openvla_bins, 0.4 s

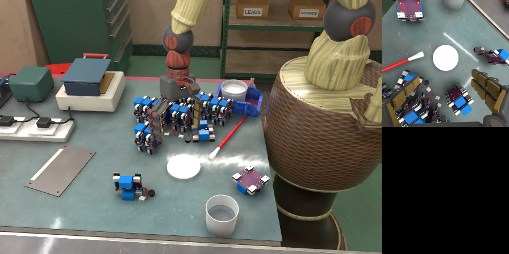R -40 16 963, -2 88 47, -80 26 -54, 132. Camera 722, 0 -77 -64

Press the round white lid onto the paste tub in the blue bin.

140 169 111 161 99 103 255
